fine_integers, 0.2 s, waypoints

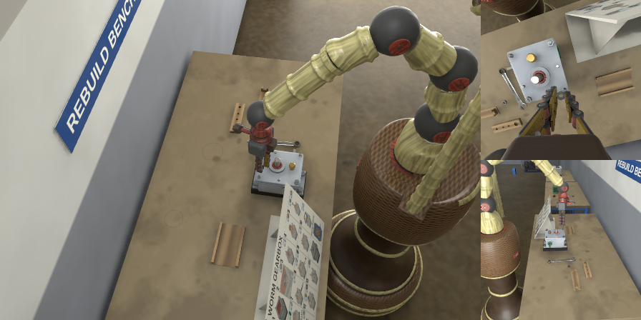R 460 302 201, 0 -1 -100, -15 99 -1, 16. Base. Camera 61 962 1465, 32 -43 -85, -84 -54 -4
46039,30235,20148,2374,-31287,168,1605,0,0,0

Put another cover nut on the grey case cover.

46352,31252,17850,5184,-30972,-73,24,-3,10,0
